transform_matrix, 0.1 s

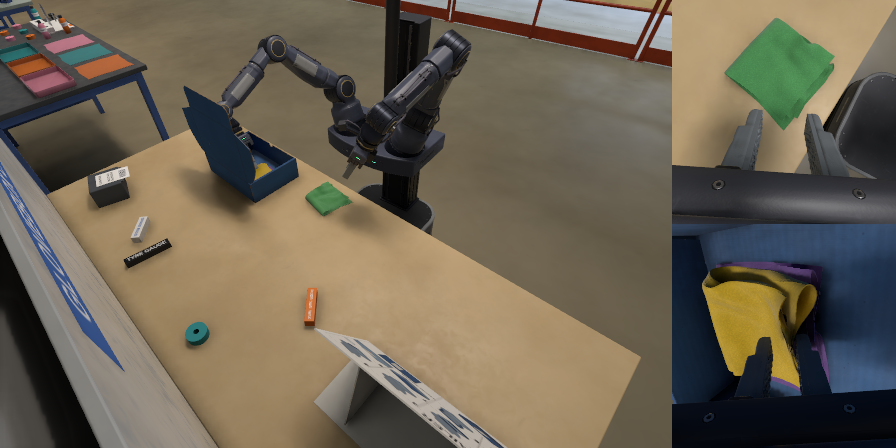R 589 -198 840, 5 56 -83, -8 -83 -56, 20. L 498 200 940, 18 -43 -88, -92 -38 0, 36. Base. Camera 1249 843 1675, -51 -49 -70, -64 76 -6
right matrix: 0.996 -0.076 0.053 0.589 -0.093 -0.826 0.557 -0.198 0.002 -0.559 -0.829 0.840; gripper: 0.020
left matrix: 0.340 -0.924 0.175 0.498 -0.816 -0.382 -0.433 0.200 0.467 0.004 -0.884 0.940; gripper: 0.036
base: 0.000 0.000 0.000

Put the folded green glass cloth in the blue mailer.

right matrix: 0.996 -0.079 0.048 0.588 -0.093 -0.850 0.518 -0.203 0.000 -0.520 -0.854 0.840
